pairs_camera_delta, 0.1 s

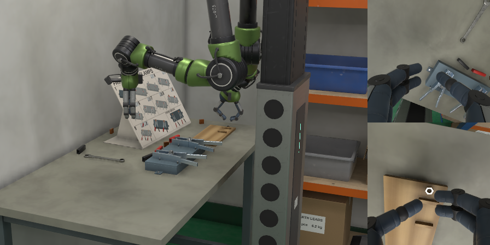R 195 -10 2563, -5 96 29, 99 9 -11, 16, tips 0 -17 130, 12 16 131, -12 16 131. L -181 -34 1986, 0 96 28, 0 -28 96, 22, tips 0 21 146, 12 -19 147, -12 -19 146. Base. Camera 1549, 0 -96 -28

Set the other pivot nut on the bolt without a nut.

R: position x=+0 y=+9 z=+2 grip=+1 thumb thumb_x=+0 thumb_y=+1 thumb_z=+0 index index_x=+0 index_y=+0 index_z=+0 middle middle_x=+0 middle_y=+0 middle_z=+0 | L: position x=+0 y=+0 z=+0 rotation rx=+0.0 ry=+0.1 rz=+0.1 thumb thumb_x=+0 thumb_y=+0 thumb_z=+0 index index_x=+0 index_y=+0 index_z=-1 middle middle_x=+0 middle_y=-1 middle_z=+0 | base forward=+0 left=+0 turn_left=+0.0
